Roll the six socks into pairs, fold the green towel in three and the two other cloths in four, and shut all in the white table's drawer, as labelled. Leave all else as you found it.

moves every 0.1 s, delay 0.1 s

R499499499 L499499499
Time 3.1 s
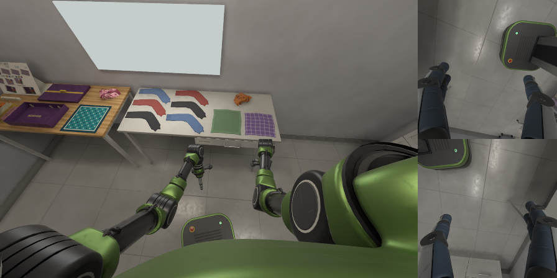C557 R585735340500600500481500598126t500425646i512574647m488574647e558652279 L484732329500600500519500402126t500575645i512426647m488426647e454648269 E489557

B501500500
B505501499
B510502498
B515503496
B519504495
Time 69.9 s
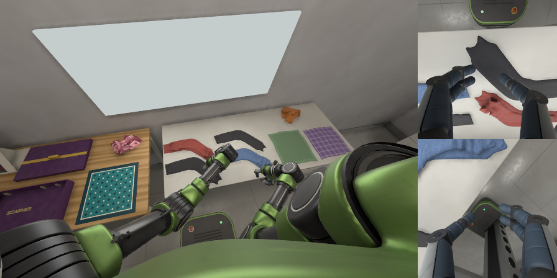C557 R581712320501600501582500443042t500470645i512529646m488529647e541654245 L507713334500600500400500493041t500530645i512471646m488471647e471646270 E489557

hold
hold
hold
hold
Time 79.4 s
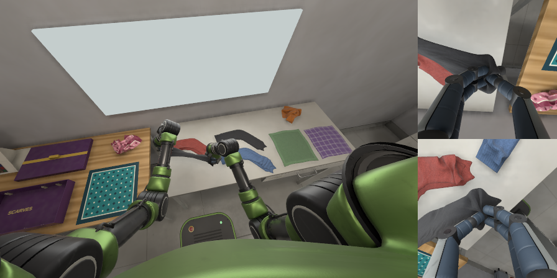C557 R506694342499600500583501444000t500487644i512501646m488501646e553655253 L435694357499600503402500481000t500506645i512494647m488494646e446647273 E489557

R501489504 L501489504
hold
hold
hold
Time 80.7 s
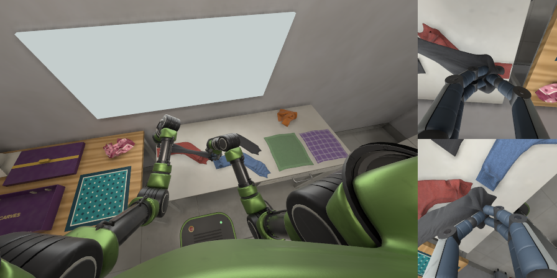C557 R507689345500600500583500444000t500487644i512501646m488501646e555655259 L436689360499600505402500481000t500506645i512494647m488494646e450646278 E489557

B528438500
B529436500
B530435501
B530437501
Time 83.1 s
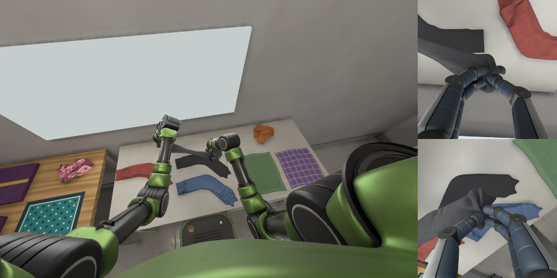C557 R507689346500600500583500444000t500487644i512501646m488501646e552655257 L436689361499600505402500481000t500506645i512494647m488494646e447646276 E489557

R514500517 L518501516
R514500517 L518500517
R514501516 L519500516499501499500
R514501517 L519500516
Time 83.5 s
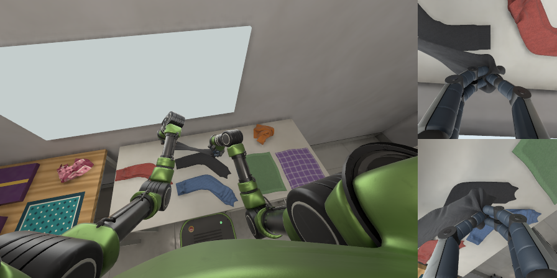C557 R511690351499600500583500444000t500487644i512501646m488501646e550655261 L442690366499600504402500482000t500506645i512494647m488494646e449643281 E489557

R514502517 L519501516
R514503517500501499500t500523488 L518502516499501500500
R513503517 L519503516
R513503516 L519503516499501500500
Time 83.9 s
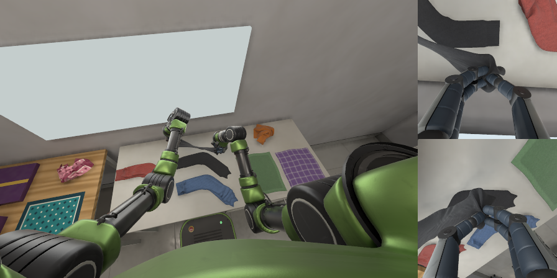C557 R516690357500600500583500444000t500488644i512501646m488501646e550655265 L448690372500600503402500483000t500506645i512494647m488494646e452639288 E489557

R514504515 L519505515
R514505515 L519505514
R514508514 L518507513499500499500
R513509514501501500500 L518509513499501499500
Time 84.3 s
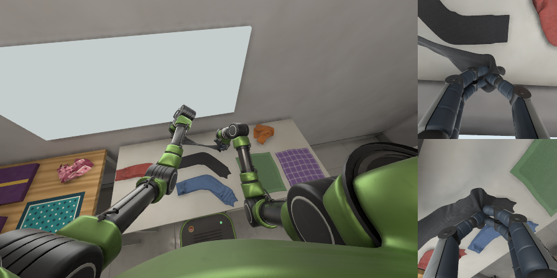C557 R521692362500600500583500444000t500488644i512501646m488501646e549654269 L454692377499600501401500483000t500506645i512494647m488494646e455634294 E489557

R511513512 L515513511
R508517508 L512517508
R505521503 L507520503
R501522498 L503522498
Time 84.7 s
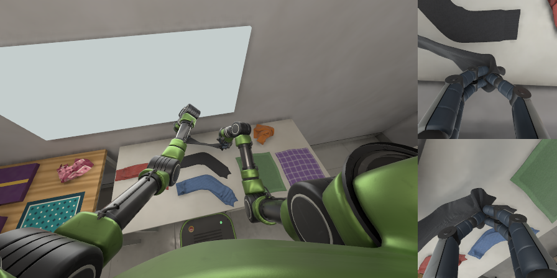C557 R525696367500600500582500443000t500488644i512501646m488501646e550654272 L460696381500600500401500484000t500506645i512494647m488494646e458628300 E489557

R499523494 L499523493
R498523491 L498523491
R498524490 L497523490
R498523489 L497523489
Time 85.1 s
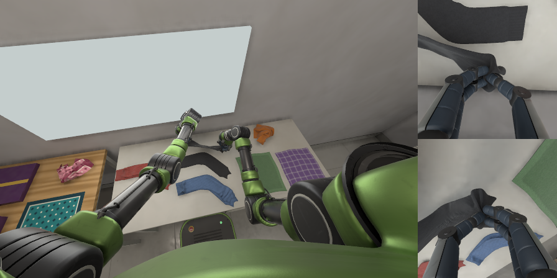C557 R525704366500600500582500443000t500488644i512501646m488501646e550654270 L460704380500600500401500484000t500506645i512494647m488494646e459627301 E489557

R497522488 L497522487
R497521485 L497520485
R496518483 L496518483
R496517481 L496516481
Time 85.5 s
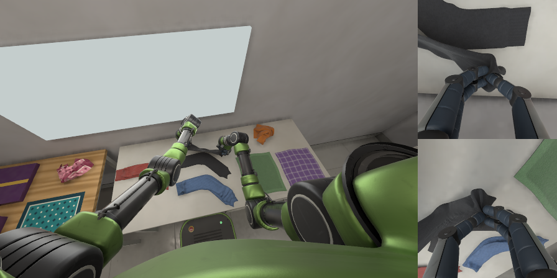C557 R524713362500600500582500443000t500488644i512501646m488501646e550655265 L460713376500600500401500484000t500506645i512494647m488494646e458630298 E489557

R496515479 L495516479
R495515479 L495515478
R495514479 L495514478
R495514479 L495514478
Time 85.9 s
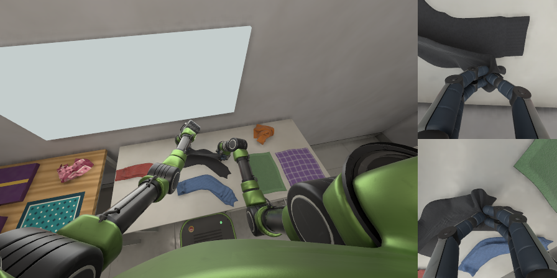C557 R523717356500600500582500443000t500488644i512501646m488501646e551655261 L458717371500600500401500484000t500506645i512494647m488494646e457634293 E489557

R496514478 L495514479
R496514478 L496514479
R495514478 L496514479
R495514479 L496514478
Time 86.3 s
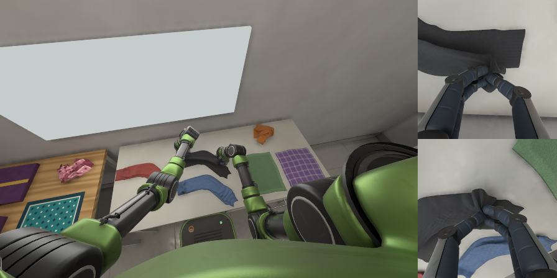C557 R522722350500600500582500443000t500488644i512501646m488501646e552655255 L457722364500600500401500484000t500506645i512494647m488494646e455639287 E489557

R496515479 L495515479
R496515481 L496515480
R497514484 L496514484
R497511489 L498510488
